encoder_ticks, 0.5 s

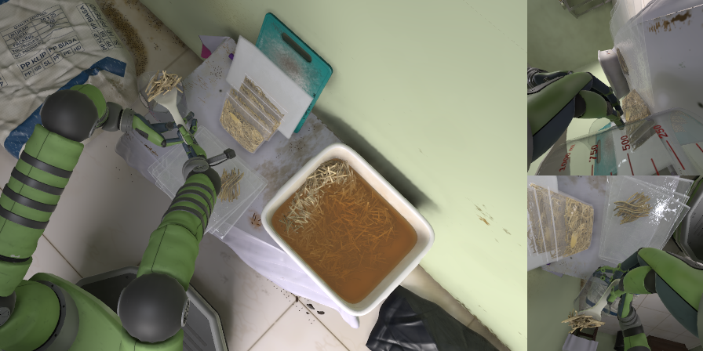R joints -47 63 -19 94 77 22 75, 602 283 181, 29 92 -28, -9 -26 -96, 3, tips 14 33 146, 23 51 143, 6 52 144. L joints 8 67 -40 101 -76 -97 -70, 651 328 83, 93 -29 -21, 30 95 -1, 8, tips 15 -31 146, 23 -54 143, 6 -54 143. Torso joints 291. Camera 448 -142 1447, 17 15 -97, 70 -71 1
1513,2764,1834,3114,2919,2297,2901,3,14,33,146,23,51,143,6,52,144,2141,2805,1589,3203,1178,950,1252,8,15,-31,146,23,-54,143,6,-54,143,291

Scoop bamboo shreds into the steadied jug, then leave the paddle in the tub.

1310,2813,1648,3110,2779,2249,3081,0,16,51,144,21,39,138,5,45,141,2140,2805,1589,3203,1178,950,1252,0,16,-36,146,22,-48,141,6,-53,142,291
